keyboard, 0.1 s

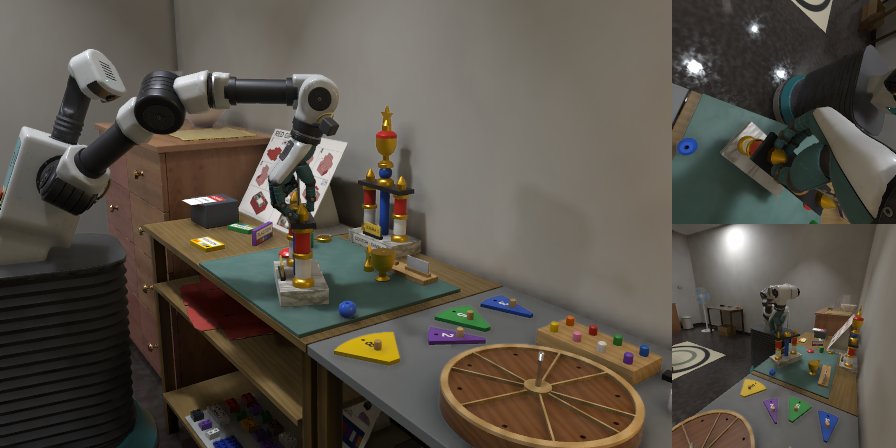R -67 286 1149, 28 93 24, -91 34 -24, 18, tips 13 31 125, 24 65 126, 6 63 125, -10 43 56, -22 41 51. Base. Camera 1210, 0 27 96, 100 0 0

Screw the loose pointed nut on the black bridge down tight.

> z6 thumb 0 -2 0 index 0 2 0 middle 0 2 0
